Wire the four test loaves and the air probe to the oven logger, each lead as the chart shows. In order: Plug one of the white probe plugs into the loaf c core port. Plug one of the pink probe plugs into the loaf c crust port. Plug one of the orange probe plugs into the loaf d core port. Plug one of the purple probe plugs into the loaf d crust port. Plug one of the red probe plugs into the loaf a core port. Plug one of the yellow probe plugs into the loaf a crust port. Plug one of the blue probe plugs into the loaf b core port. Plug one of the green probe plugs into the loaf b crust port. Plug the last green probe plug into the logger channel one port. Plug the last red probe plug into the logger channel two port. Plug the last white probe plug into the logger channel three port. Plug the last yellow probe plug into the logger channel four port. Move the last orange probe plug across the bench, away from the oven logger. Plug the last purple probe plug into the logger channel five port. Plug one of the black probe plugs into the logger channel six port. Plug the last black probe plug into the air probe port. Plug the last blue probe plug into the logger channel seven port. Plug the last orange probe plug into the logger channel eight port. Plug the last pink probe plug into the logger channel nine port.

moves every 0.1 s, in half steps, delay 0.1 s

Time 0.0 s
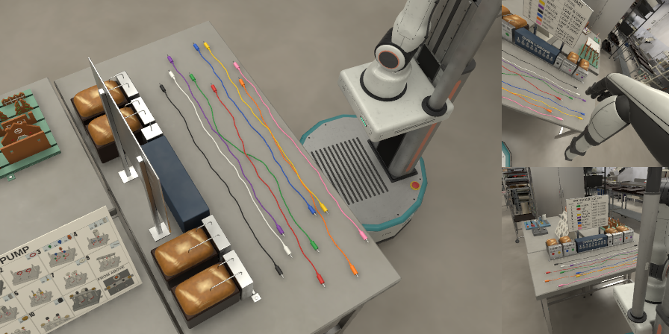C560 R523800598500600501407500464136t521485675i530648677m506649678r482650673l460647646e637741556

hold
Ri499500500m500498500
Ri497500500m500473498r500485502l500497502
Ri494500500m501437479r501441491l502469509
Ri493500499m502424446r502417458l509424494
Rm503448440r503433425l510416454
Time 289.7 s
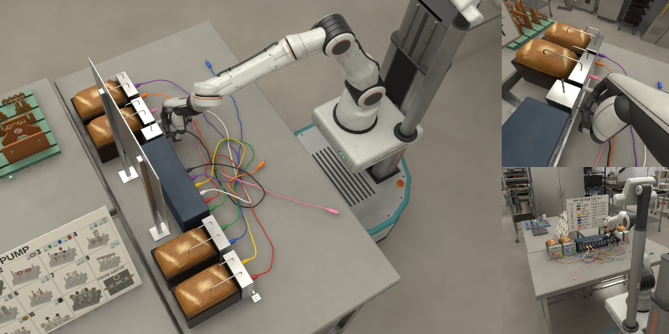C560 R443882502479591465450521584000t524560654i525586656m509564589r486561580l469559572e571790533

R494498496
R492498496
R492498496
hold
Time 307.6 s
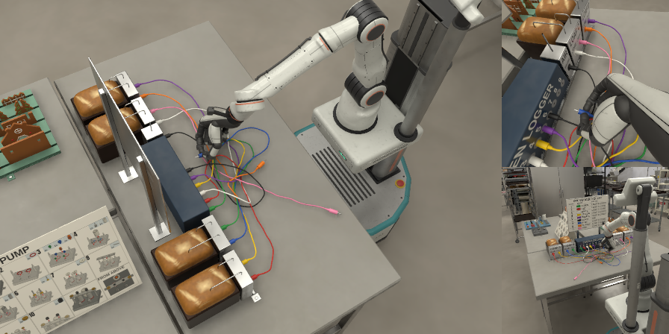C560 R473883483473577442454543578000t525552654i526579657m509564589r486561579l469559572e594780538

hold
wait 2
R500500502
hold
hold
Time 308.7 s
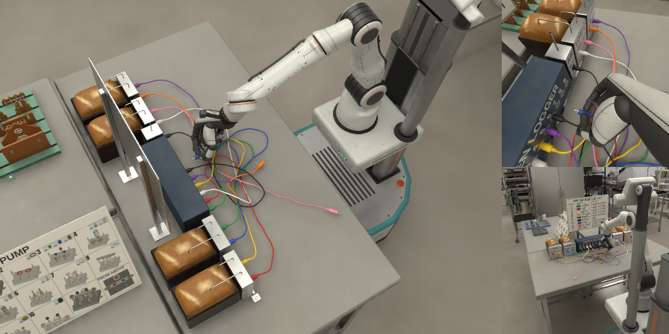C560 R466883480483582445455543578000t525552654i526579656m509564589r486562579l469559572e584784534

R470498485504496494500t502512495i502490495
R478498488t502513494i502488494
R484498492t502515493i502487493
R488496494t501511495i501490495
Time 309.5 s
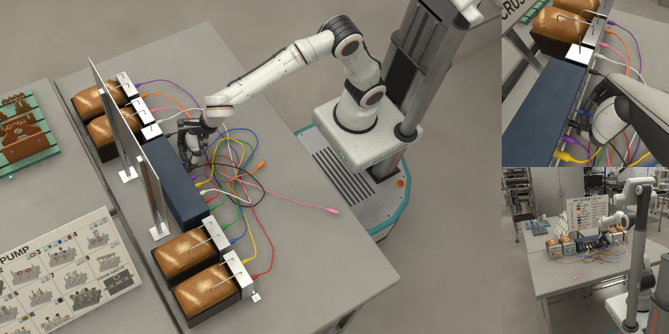C560 R459883476487584447455543578000t525552655i526579657m509564589r486562579l469559572e576788530

R492498496t501508496i501493497
R492498496t502509495i501491496
Rt503511495i502490495
Rt503513494i502489494
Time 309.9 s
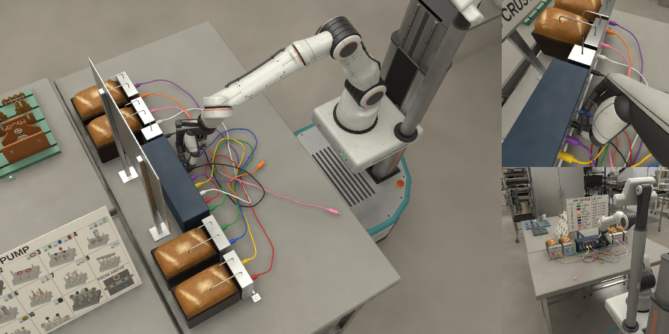C560 R458883476487583447455543578000t525552654i526579657m509564589r486562579l469559572e575789529

Rt503514493i502487493
Rt504516492i503486492
Rt503512494i502489494
Rt501504498i501496498
R502498502t500499500i500501500
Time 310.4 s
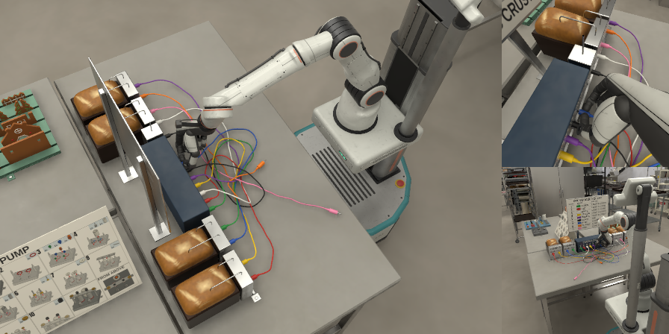C560 R458883476486583446455543578000t525552654i526579657m509564589r486562579l469559572e575789529

R510500506500504502500t500498500
R518504508498506504500t500498500i500502500
R522506510496508506500t500498500i500503500
R522504508496508506500t500495501i499507500m500499503r500499502l500499502
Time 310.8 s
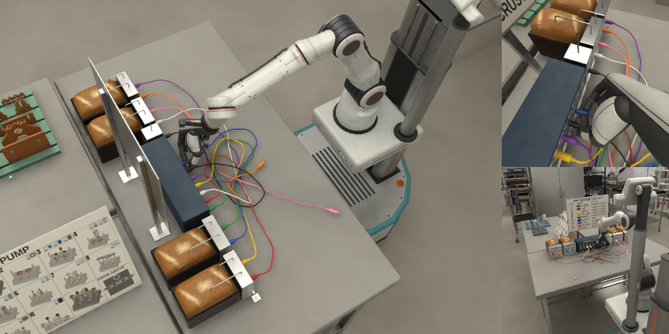C560 R461884477481582446457543580003t525549655i526582657m509564589r486561579l469559572e578787531

R514504504498504504500t500494500i499507499m500499508
R504500502t499497500i499504500m500499508r500497508l501497507
Rt500500499m500500509r500498505l501499504
Rt500502500m499499508r500498509l501498507
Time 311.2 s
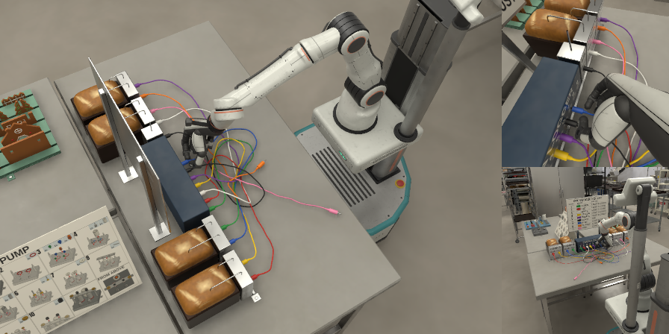C560 R462885477479581445458543580009t524545655i525588657m509563598r486558586l469557578e580786531

Rm500498506r500499507l501499506
R502498502m500500503r500499506l501499505
Rt500503500i501497500m500500502l501500503
Rt500504500i501495500
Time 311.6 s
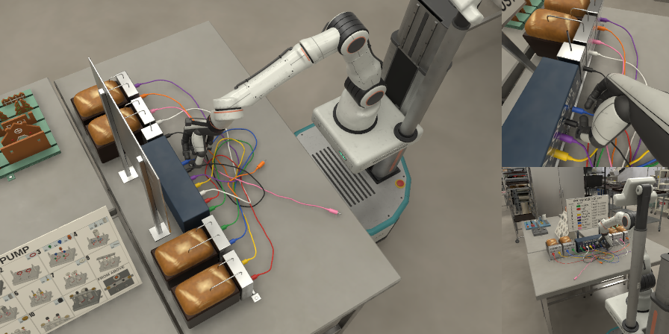C560 R462885477480581445458543580006t525547655i525587657m509562604r486557593l470555584e580786531

Rt500504500i501495500
Rt499503500i500495500
Rt499503500i500495500
Rt500503500i500494500
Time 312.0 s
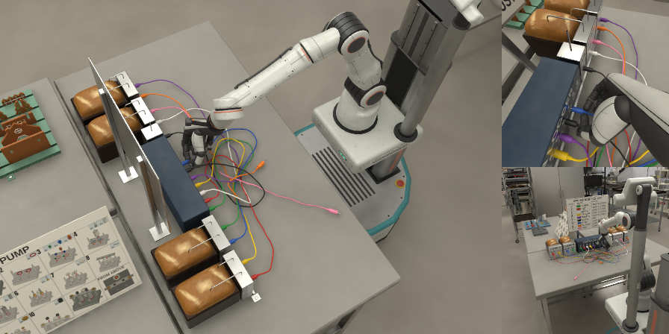C560 R462885477480581445458543580000t524551655i526581657m509561605r486557594l470555585e580786531

Rt500504500i500494500
Rt500500499i500499499
Rt501504497i501496496m500501499r500500498l500500498
Rt502509496i502491495m500500495r500500496l501500496
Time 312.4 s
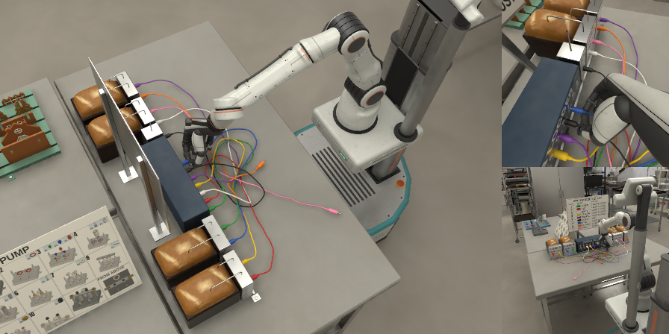C560 R462885477480581445458543580000t524553654i526578656m509562604r486557592l470556584e580786531

Ri502490496r500500496
R498496500t501506498i501493498m500500495r500500496l501501496
R494496496t501507497i501492497m500500496r500500496l501501496
R492496494t501509496i501491495m500500496r500501496
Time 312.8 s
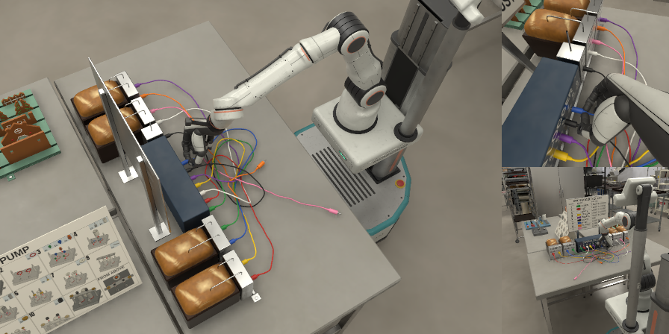C560 R461885477479581445458543580000t524554654i526577657m509562597r486557587l470557578e580786531

R490496492t502510495i502489494m500500496r500501496l500501497
R490496492t502511495i502488494m500500496r500501496l500501497
R488494490t503513494i503487493m500500496r500501496l500501497
R484494488t503514493i503486492m500501496r499501497l500501497
